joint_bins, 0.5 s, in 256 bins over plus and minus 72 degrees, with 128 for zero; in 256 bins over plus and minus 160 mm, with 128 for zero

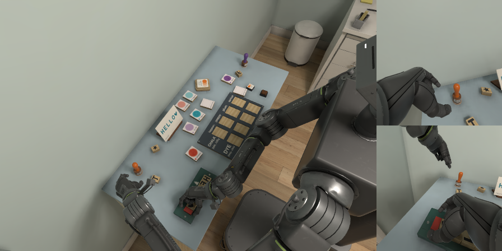R joints 35 -9 -86 83 -5 -63 107, 369 270 894, -2 57 -82, 100 2 0, 29, tips 12 11 104, 12 69 105, 5 37 63, -8 34 56, -18 33 51. L joints 22 54 -27 93 66 -38 32, 581 302 976, 19 -54 -82, -98 -16 -11, 29, tips 12 -11 104, 12 -68 105, 5 -37 62, -8 -34 56, -18 -33 50. Torso joints 820. Base. Camera 218 455 1828, 31 -44 -84, -84 -54 -3

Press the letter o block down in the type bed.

126 128 127 124 126 132 129 84 128 128 128 128 128 128 128 128 128 128 128 128 128 128 128 128 128 128 128 128 128 128 90 128 128 128 128 128 128 128 128 128 128 128 128 128 128 128 128 128 128 128
